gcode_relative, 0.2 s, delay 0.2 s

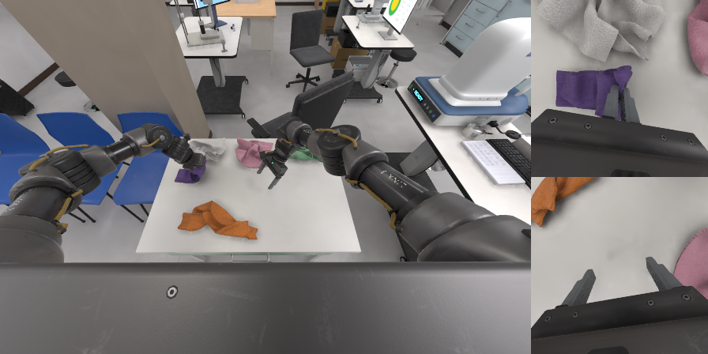R 552 1 850, -28 45 -85, 85 53 0, 88. L 611 309 875, 32 -5 -95, -16 -99 0, 7. Base. Camera 119 0 1554, 53 0 -85, 0 -100 0

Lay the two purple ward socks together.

T2 G91 G1 X-0.6 Y12.9 Z-0.2 A-6.3 B0.5 C2.0 S5.4
